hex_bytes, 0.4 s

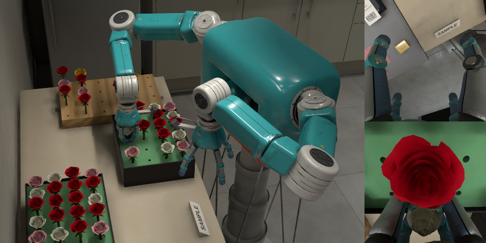R -148 1214 1482, 0 100 0, -54 -1 -84, 5, tips 0 -8 124, 7 0 124, 0 10 124, -11 0 123. L 94 954 1071, 0 100 0, -49 0 87, 126, tips 0 73 123, 73 0 123, 0 -73 123, -73 0 123. Base. Camera 1259, 2 61 79, 100 -3 0

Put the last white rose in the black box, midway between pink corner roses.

8007FE797800800800A438006E47FA92A8007F88009137FA6E3800807800800800800800800000800800800800800800800800800800800800800800800
